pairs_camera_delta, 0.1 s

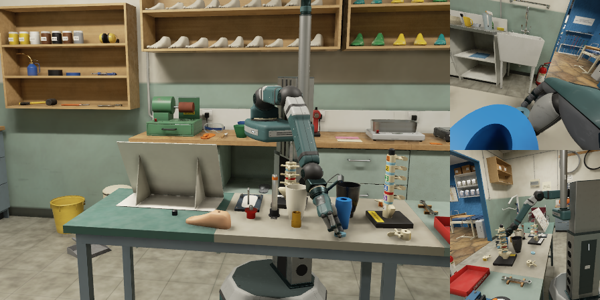R 386 277 1433, 48 87 -4, -39 17 -91, 16, tips 16 24 124, 16 66 125, 6 44 71. Base. Camera 546, 0 -98 -18

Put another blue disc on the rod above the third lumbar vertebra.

position x=+0 y=+1 z=+0 rotation rx=+0.0 ry=+0.1 rz=+0.2 grip=-15 thumb thumb_x=-1 thumb_y=+9 thumb_z=-2 index index_x=+0 index_y=-7 index_z=-2 middle middle_x=+0 middle_y=+0 middle_z=-2 | base forward=+0 left=+0 turn_left=+0.0
